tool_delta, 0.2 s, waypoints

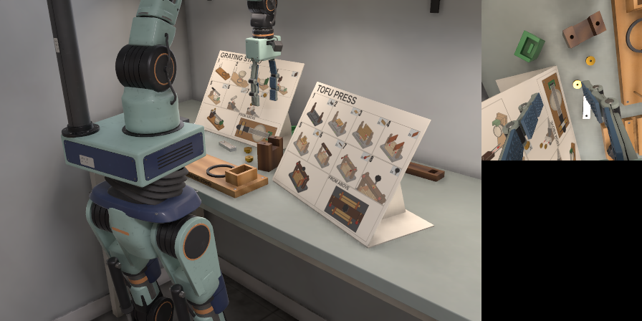R 54 426 1592, -1 100 0, -72 -1 -69, 68. Base. Camera 612, -2 37 93, 100 5 0

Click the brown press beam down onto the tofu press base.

R593457506500501499500 B500500500
